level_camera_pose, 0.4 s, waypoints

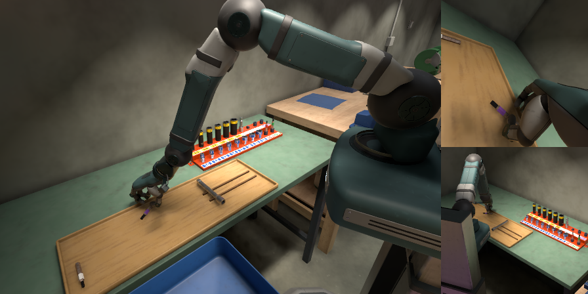R -247 532 573, -5 100 -1, -96 -5 27, 10, tips 17 29 107, 18 64 107, 6 44 74. Base. Camera 554, -1 49 87, 100 3 0
R438633393495600499404495527010t500500500i500500500m500500500 B500500500

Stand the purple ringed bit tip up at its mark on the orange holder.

R437637388493600495404495528010
